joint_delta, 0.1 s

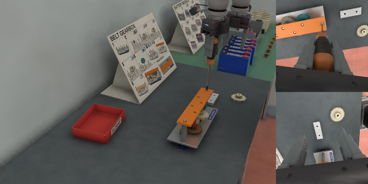R joints 17 9 29 117 0 24 -107, 346 -278 1081, 1 0 -100, -100 0 -1, 60. L joints -38 20 28 88 0 44 -163, 382 -67 1110, 0 0 -100, -36 -93 0, 30. Torso joints 852. Base. Camera 127 1055 1541, 38 -79 -47, -90 -45 2

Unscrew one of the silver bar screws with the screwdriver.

R500501500499500501500500 L500504501497499498511491 B500500500
